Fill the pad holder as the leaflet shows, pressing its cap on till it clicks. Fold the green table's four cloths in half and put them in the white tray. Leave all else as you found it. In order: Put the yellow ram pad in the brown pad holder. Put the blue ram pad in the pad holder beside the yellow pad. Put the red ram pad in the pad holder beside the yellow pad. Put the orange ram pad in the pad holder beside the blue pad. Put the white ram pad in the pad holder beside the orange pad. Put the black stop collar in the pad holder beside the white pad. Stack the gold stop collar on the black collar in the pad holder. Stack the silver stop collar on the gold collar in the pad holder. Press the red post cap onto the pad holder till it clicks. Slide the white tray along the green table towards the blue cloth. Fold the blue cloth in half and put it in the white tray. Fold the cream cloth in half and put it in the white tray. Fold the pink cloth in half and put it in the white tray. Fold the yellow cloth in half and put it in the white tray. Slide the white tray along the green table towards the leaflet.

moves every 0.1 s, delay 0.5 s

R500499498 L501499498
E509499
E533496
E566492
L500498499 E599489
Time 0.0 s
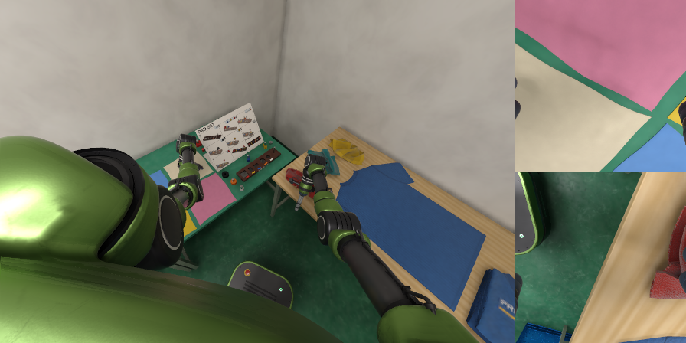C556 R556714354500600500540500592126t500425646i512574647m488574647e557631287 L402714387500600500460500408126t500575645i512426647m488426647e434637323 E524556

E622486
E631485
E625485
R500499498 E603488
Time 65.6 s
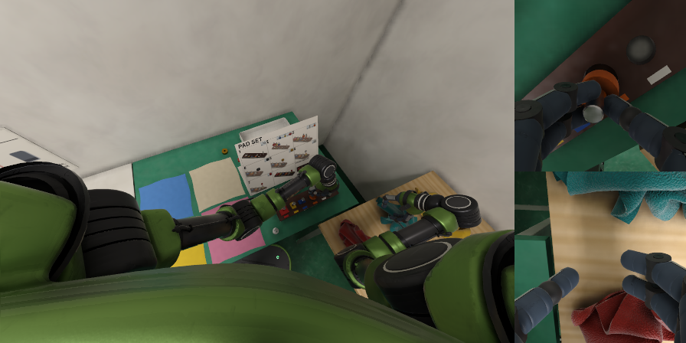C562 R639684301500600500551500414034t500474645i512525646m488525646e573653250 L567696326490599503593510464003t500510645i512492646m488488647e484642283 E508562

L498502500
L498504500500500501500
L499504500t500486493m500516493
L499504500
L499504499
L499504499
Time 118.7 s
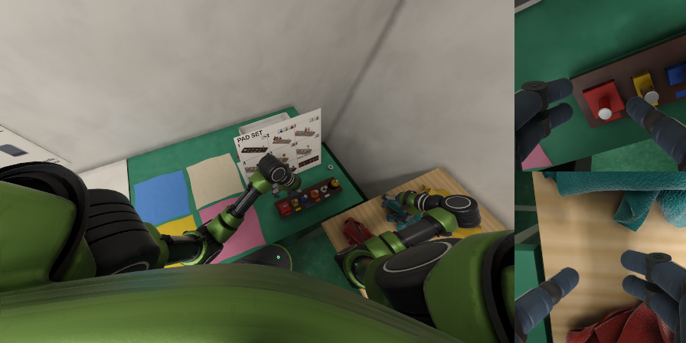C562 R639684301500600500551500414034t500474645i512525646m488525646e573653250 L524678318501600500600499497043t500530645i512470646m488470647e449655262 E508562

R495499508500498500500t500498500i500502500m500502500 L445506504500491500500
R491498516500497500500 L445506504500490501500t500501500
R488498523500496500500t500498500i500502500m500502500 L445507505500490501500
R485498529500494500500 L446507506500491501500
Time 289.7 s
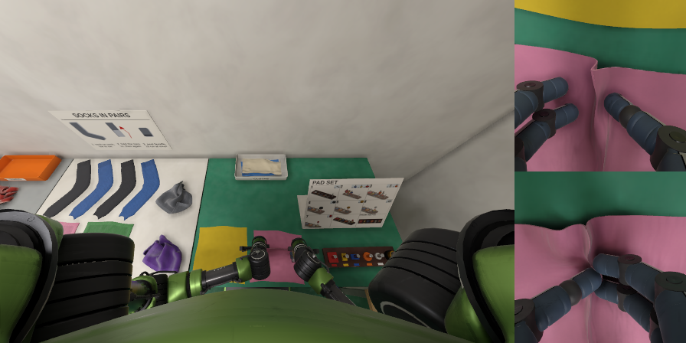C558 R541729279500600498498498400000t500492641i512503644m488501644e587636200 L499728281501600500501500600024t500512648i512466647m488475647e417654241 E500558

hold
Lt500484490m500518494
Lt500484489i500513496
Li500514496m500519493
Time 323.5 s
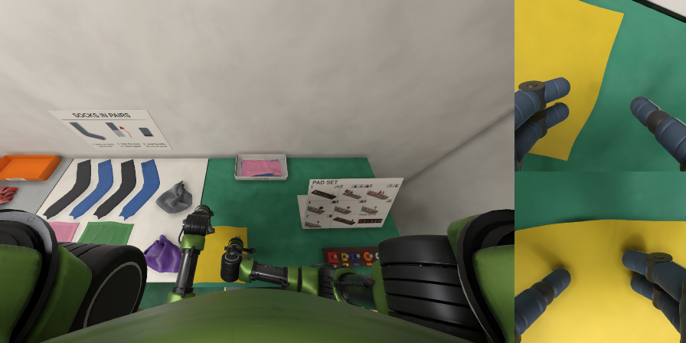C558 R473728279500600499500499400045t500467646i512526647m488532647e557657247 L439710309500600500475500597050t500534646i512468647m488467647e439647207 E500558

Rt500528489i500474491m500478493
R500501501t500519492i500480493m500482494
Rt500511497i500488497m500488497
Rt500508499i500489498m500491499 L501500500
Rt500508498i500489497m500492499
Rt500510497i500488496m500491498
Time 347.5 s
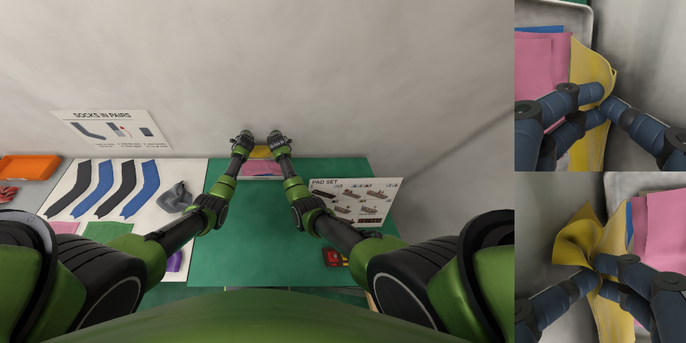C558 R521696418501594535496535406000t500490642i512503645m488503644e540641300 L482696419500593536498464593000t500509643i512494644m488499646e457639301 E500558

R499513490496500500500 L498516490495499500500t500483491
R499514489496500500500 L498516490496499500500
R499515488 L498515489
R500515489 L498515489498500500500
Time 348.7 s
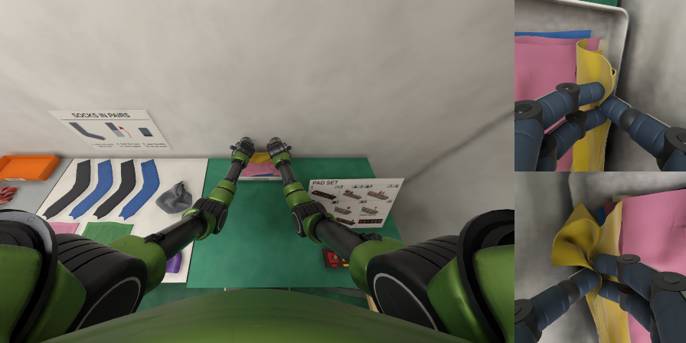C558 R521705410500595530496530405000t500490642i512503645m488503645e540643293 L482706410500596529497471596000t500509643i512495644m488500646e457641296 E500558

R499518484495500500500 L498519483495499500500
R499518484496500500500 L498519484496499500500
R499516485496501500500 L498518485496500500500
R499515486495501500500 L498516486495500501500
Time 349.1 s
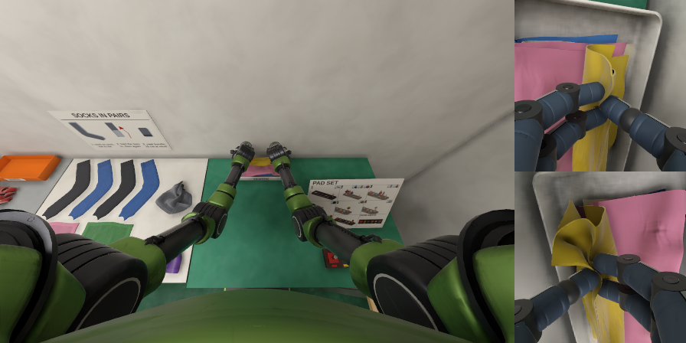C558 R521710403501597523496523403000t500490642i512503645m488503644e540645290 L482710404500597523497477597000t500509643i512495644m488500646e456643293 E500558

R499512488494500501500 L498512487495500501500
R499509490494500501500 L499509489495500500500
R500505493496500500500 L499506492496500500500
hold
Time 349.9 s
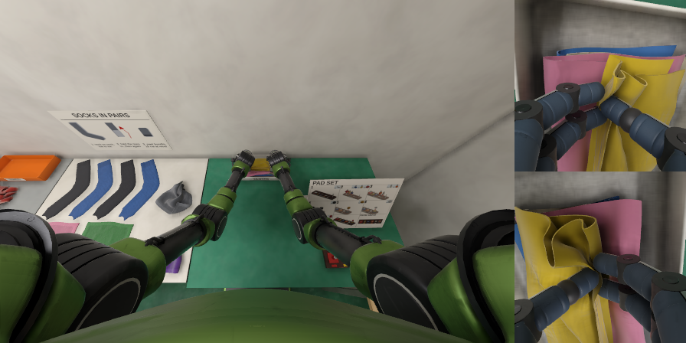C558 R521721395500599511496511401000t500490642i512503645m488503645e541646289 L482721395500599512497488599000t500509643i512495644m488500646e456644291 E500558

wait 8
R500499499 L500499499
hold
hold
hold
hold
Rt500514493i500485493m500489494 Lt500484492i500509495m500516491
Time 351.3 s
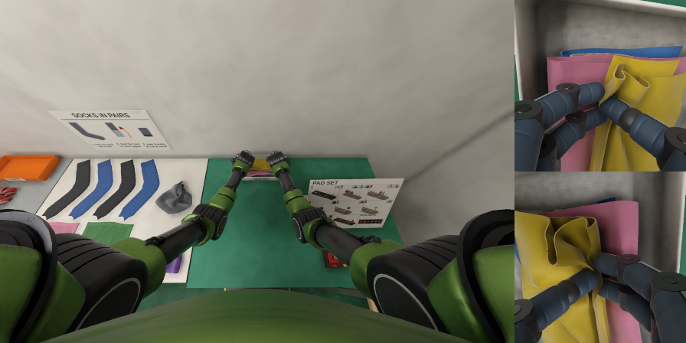C558 R521721394500599510496510401000t500490642i512503645m488503645e541646289 L482721394500599510497490599000t500509643i512495644m488500646e456644292 E500558

Rt500507497i500494496m500497497 Lt500492496i500503498m500505495
Rt500497501i500507500m500508501 Lt500503501i500493502m500491500
Rt500492503i500513501m500513502 Lt500509503i500489503m500484501
Rt500491503i500514501m500513502 Lt500510503i500488503m500484501
Ri500509501m500508501 Li500493502m500490501
Rt500498501 Lt500502500i500497500
Ri500501500
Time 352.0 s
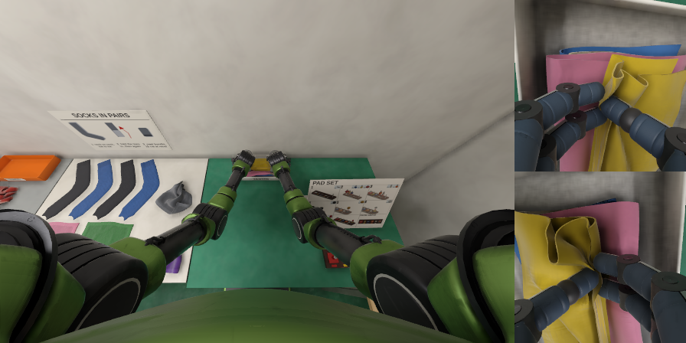C558 R521721394500599510496510401000t500490642i512503646m488504644e541646289 L482721395500599510497490599000t500509643i512495644m488499646e456644292 E500558

hold
Ri500499500
hold
hold
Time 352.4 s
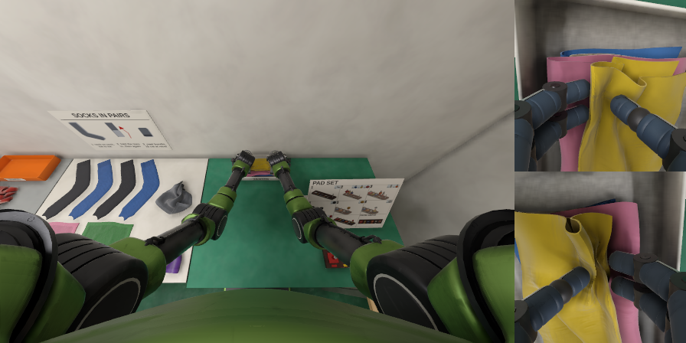C558 R521721394500599510496510401016t500483645i512516646m488516646e541646289 L482721395499599510497490599016t500517645i512484647m488485646e456644292 E500558

hold
hold
Rm500499500 L499499498
R499498498
hold
L500498499
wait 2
R500499497499500500500 L499499496
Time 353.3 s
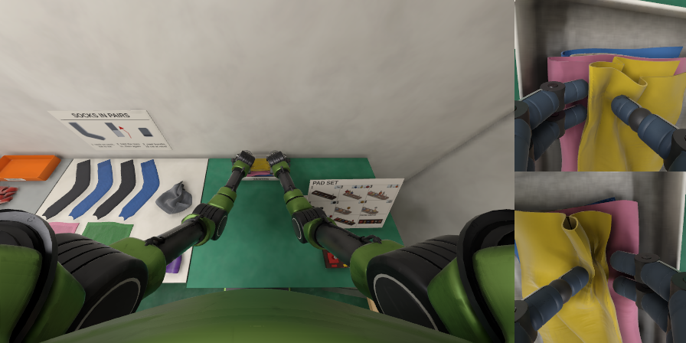C558 R521721394500599510496510401018t500482646i512517646m488517646e541646289 L482721394499599510497490599018t500518645i512483646m488483647e456644292 E500558

R499498494 L499498494499500499500
R499497491498500500500 L499498491498500499500
R499496489497500500500 L499497489497500499500
R500495489497500500500 L499496488497500500500
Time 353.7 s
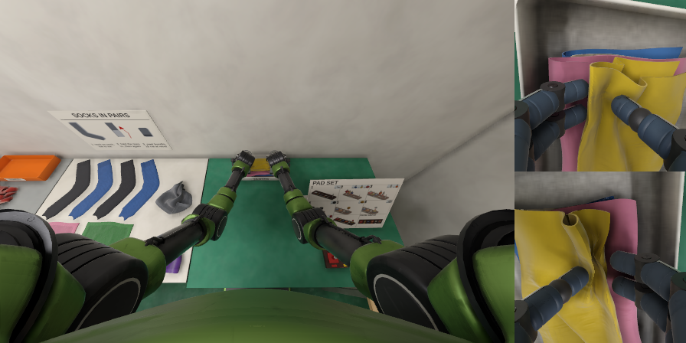C558 R521721394500599510496510401018t500482646i512517646m488517646e541646289 L482721394499599510497490599018t500518645i512483646m488483647e456644292 E500558

R500494489497500501500 L500494489497500500500
R500492489 L500491490
R500490489 L500490489
R500489489 L499489488
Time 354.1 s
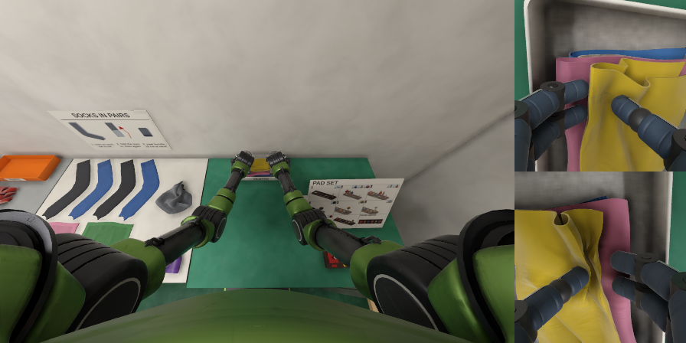C558 R520720392500600509496509400018t500482646i512517646m488517646e541646288 L481720392500600509497491600018t500518645i512483646m488483647e456645290 E500558

R500488489 L500488488
R500485489 L500485489
R500483490 L500483490
R500480492 L500480492
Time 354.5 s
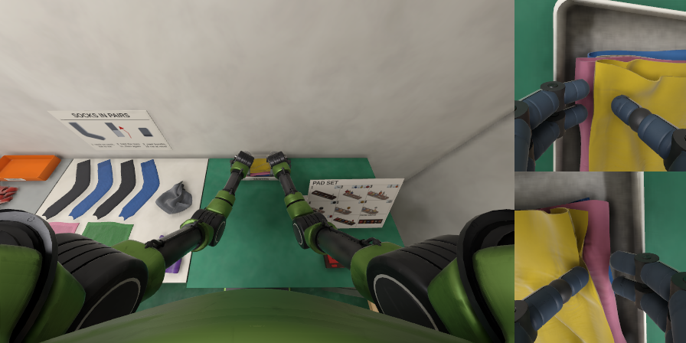C558 R520718388500600505496505400018t500482646i512517646m488517646e541648285 L481718389500600505497495600018t500518645i512483646m488483647e455646288 E500558

R500480493 L500480493
R500485495 L500485496
hold
hold
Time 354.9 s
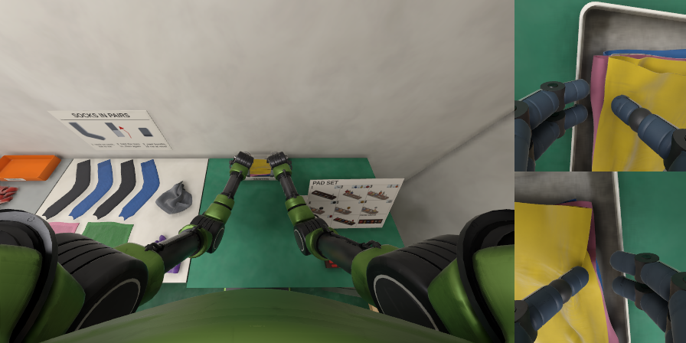C558 R520713385499600505496505400018t500482646i512517646m488517646e542650281 L481714385500600506497494600018t500518645i512483646m488483647e454648283 E500558

L500499499
hold
Rt500501499
R501500503501500500500t500501499 L498497497500499500500
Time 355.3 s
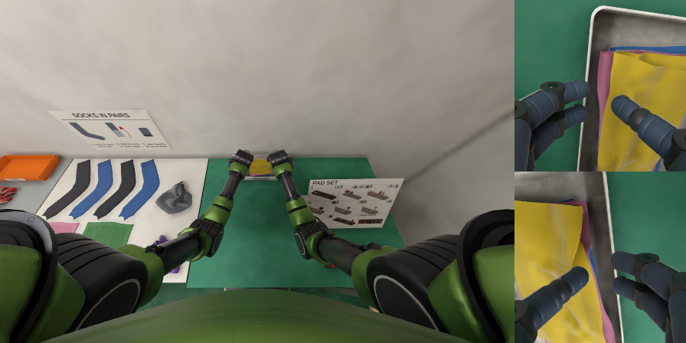C558 R520707383499600505496505400018t500482646i512517646m488517646e543651279 L481708383500600505497495600018t500518645i512483646m488483647e453650281 E500558

R503501508502500499500m500501500 L496495495500497500500t500501500
R506503516503500499500t500504499i500497499m500497499 L492492493500495500500
R509504523504500500500t500501500i500498500m500498500 L490490490500494500500
R512507529504499500500t500505499i500496499m500496499 L487487488500492500500
R512510532505499500500t500499501i500500501m500500501 L486485485500491500500
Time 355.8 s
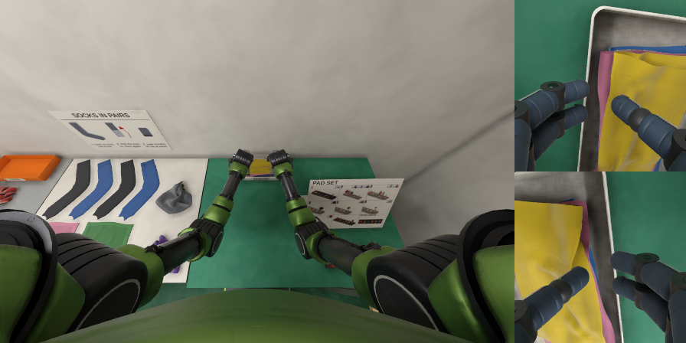C558 R520707383499600505496505400017t500482645i512517646m488517646e543651278 L481708383500600505497495600018t500518645i512483646m488483647e453650281 E500558

R511513530t500504499i500497499m500497499 L485485484500490500500
R508515526504500500500t500498501i500501501m500501501 L484484484500490500500
R505513519 L484486485500490500500
R504511512 L486487486500490500500i500499500
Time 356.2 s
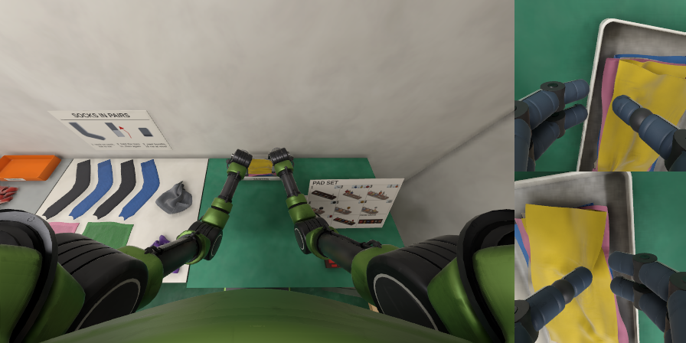C558 R522709388500600508496508400013t500485644i512515646m488515646e543649282 L479705381500600505492495600019t500519645i512483646m488483647e452651278 E500558

R502510507i500501500 L488489487500490500500
R501511502 L490490489500490500500
R500509498 L491492490499490500500
R500506493 L491493490499490499500t500501500m500499500
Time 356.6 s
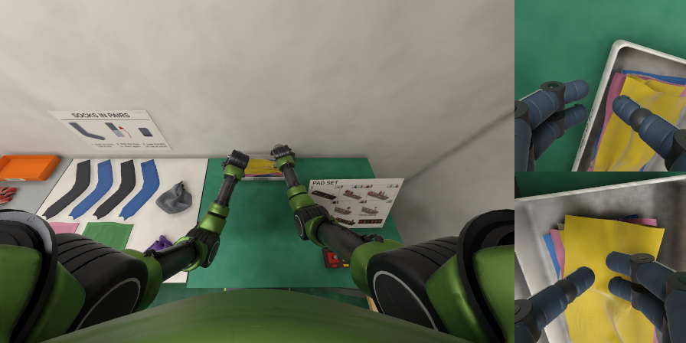C558 R526714400500599513497513401010t500486645i512514646m488514646e542645291 L473699375500600506479494598019t500519645i512483646m488483647e450652273 E500558

R500503489 L491493490500489499500
R500501485 L491492490500489499500
R500501484499500500500 L491492490500489500500
R500501484 L491492490500490500500i500499500m500499500
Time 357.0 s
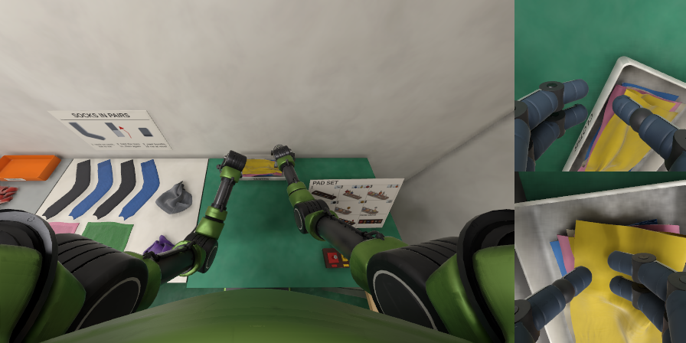C558 R527718403500599514496514401013t500484645i512515647m488515647e542642296 L469696371500600506468494595019t500519645i512482646m488483647e449654270 E500558

R500501484 L491493490500490500500
R500501484499500500500 L491493490500490500500
R500501485498500500500 L491493490500489500500
R500500486498500500500 L491493490500489500500t500501500
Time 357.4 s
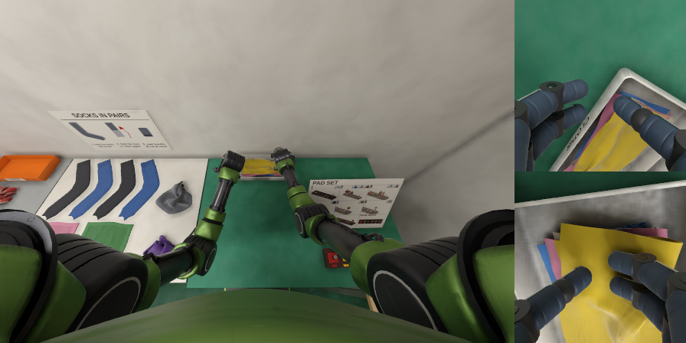C558 R527720400500599514496514401013t500484645i512515647m488515647e543644292 L466694368500600505456495590021t500520645i512482646m488482647e448654268 E500558

R500500488497500500500 L491493490500489499500
R500500489 L491493490500490499500
R500495493497500500500 L491493490499490499500
R500491494497500500500 L491493490499490500500
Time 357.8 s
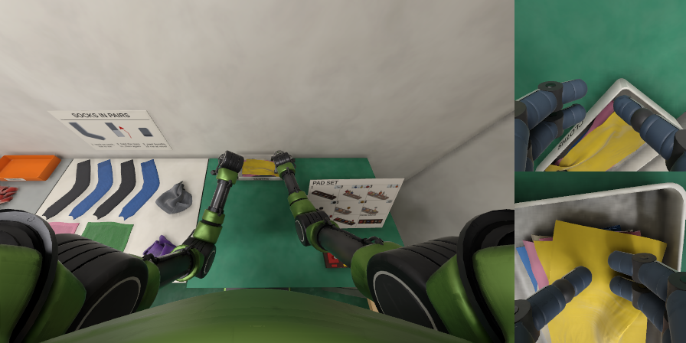C558 R527720394500599512496512401013t500484645i512515647m488515647e543647287 L462691365500600506443495582022t500520645i512481646m488481647e447655266 E500558

R500486495497500500500 L490493490500489500500
R500483494497500500500 L491493490500489500500
R500479492 L492493490500490500500
R500476489 L493494491500492500500i500499500m500499500
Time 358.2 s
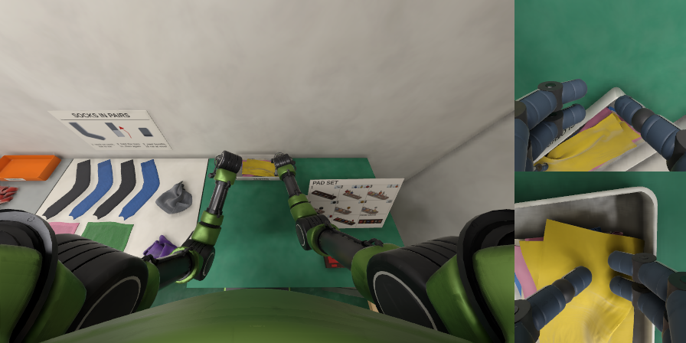C558 R527721390500600509496509401013t500484645i512515647m488515647e544648284 L459688361500600506433496574023t500521645i512481646m488481647e447655265 E500558

R500474486 L494495493500494500500
R500475485 L496496495500495500500
R500483489
hold
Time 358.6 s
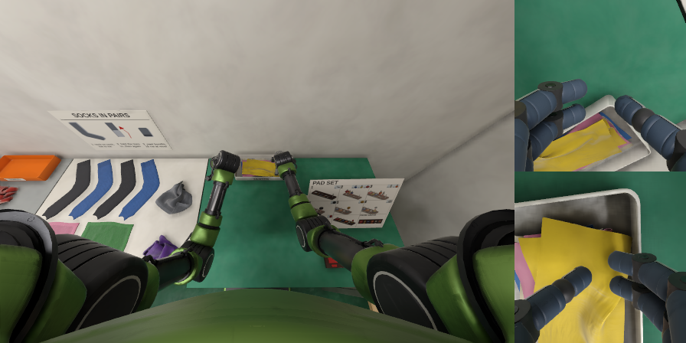C558 R527716388500600506496506400013t500484645i512515647m488515647e544649283 L455686358500600505423496564023t500521645i512481646m488481647e446655264 E500558

R500498498
hold
hold
R502504508502500500500
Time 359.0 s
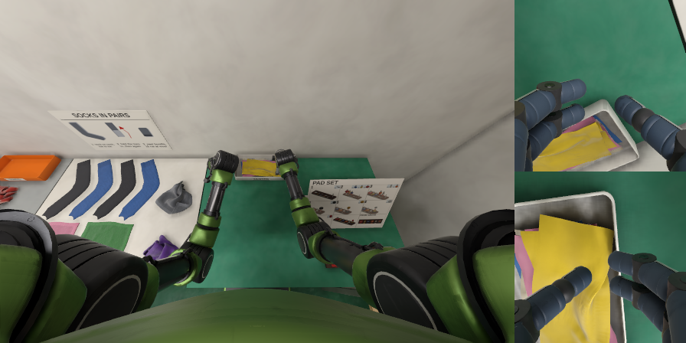C558 R527707384500600506496506400013t500484645i512515647m488515647e545651279 L453685356499600505418496558023t500521645i512480647m488480647e446655263 E500558

R503509517504501500500
R504516525505501500500
R504521526506500500500
R504524520505500500500
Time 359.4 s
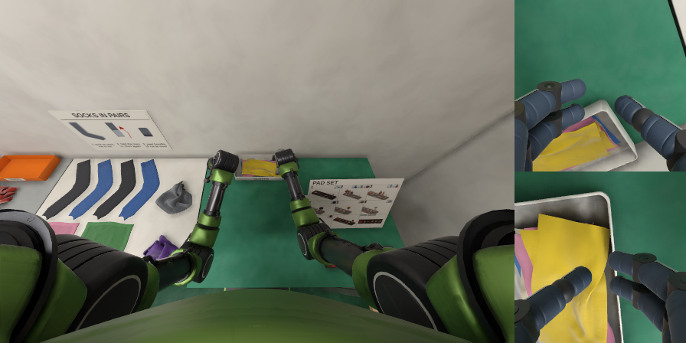C558 R527706383500600505496505400013t500484645i512515647m488515647e545651278 L453685356499600505418496557023t500521645i512480647m488480647e446655263 E500558

R503523512504500500500
R502520505
R500515503502500500500
R499510504
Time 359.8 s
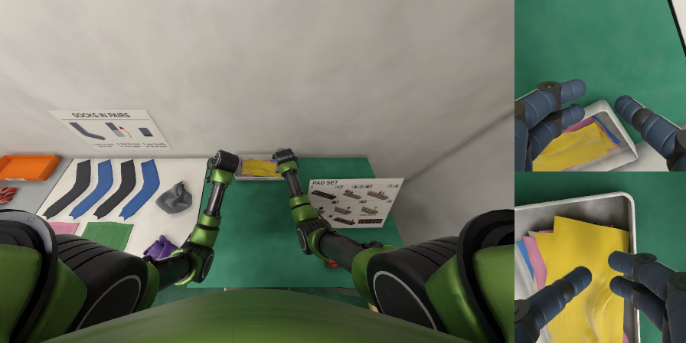C558 R528710390500600509496509401013t500484645i512515647m488515647e544650282 L453684356499600505418496557023t500521645i512480647m488480647e446655264 E500558

R497505507
R496502510
R496501511
R496501511
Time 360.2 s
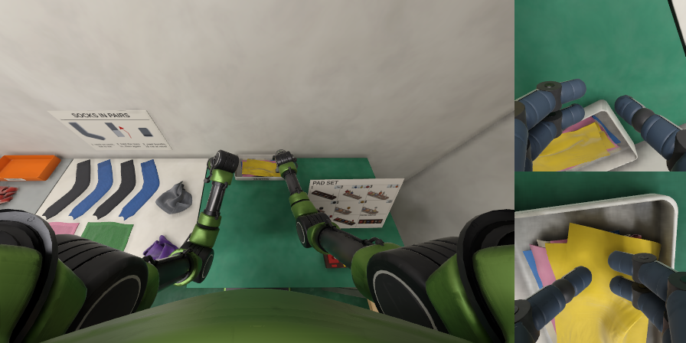C558 R529718394500599513496513401013t500484645i512515647m488515647e544648286 L453684356499600505418496557023t500521645i512480647m488480647e446655263 E500558

R496500511
R496500511
R496500511
R497500508
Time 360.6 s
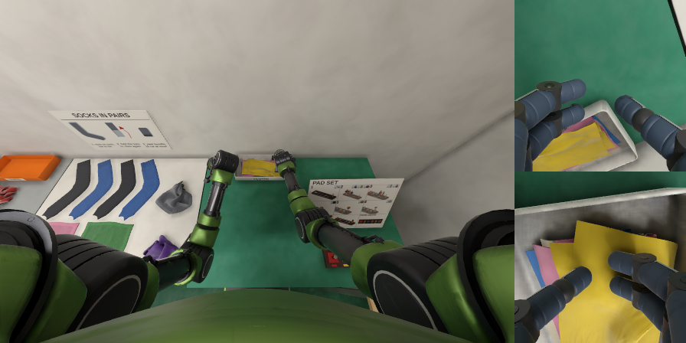C558 R528721398500599514496514401013t500484645i512515647m488515647e543646289 L453684356499600505418496557023t500521645i512480647m488480647e446655263 E500558

R498499506
hold
hold
hold
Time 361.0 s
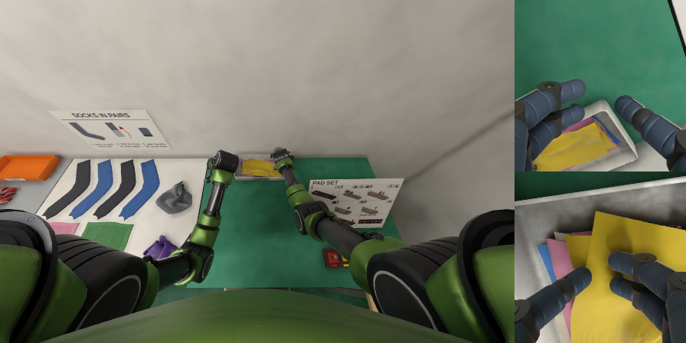C558 R527721402500599514496514401013t500484645i512515647m488515647e542643295 L453684356499600505418496557023t500521645i512480647m488480647e446655263 E500558

R501501497
R501502496
R501503496
hold
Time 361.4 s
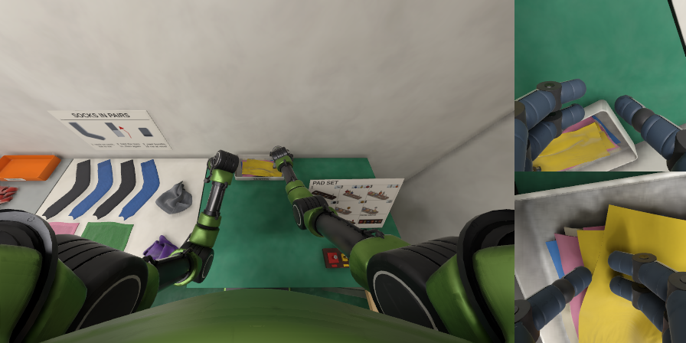C558 R526722404500599514496514401013t500484645i512515647m488515647e541640298 L453684356499600505418496557023t500521645i512480647m488480647e446655263 E500558

R499501501501500500500
R498500504502500500500
R497499506
R498499506
R498499507502500500500
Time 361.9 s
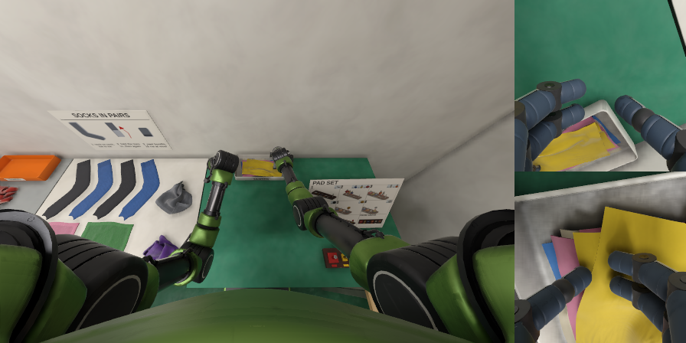C558 R526722403500599514496514401013t500484645i512515647m488515647e541641298 L453684356499600505418496557023t500521645i512480647m488480647e446655263 E500558

R498499507
R498499504502500500500
hold
hold
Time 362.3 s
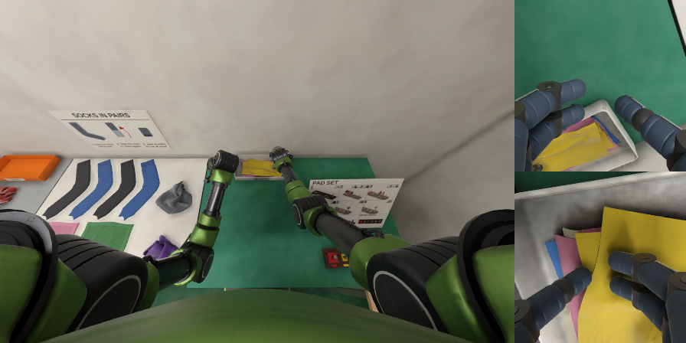C558 R526723405500599515496515401013t500484645i512515647m488515647e541640299 L453684356499600505418496557023t500521645i512480647m488480647e446655263 E500558

hold
hold
R500498501501500500500 L502501503500502500500t500499500i500501500m500501500
R500498504502500500500 L504504507501503500500t500499500i500501500
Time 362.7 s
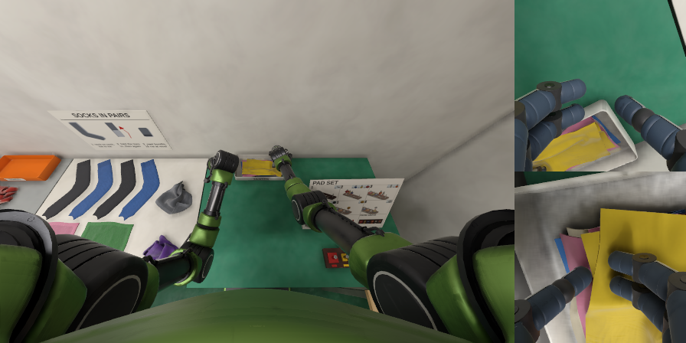C558 R525723407500599517496517402013t500484645i512515647m488515647e540638302 L453684356499600505418496557023t500521645i512480647m488480647e446655263 E500558

R499498505503500500500 L509507513501506500500t500496499i500503499m500504499
R499498505 L512510519502508500500t500498500i500503500m500503500
R499494504502499500500 L516513524503510501500t500496499i500503499m500504499
R499491502 L518515528503512501500t500499500i500502500m500501500
R500486498 L519516529503513501500t500497499i500502499m500503499
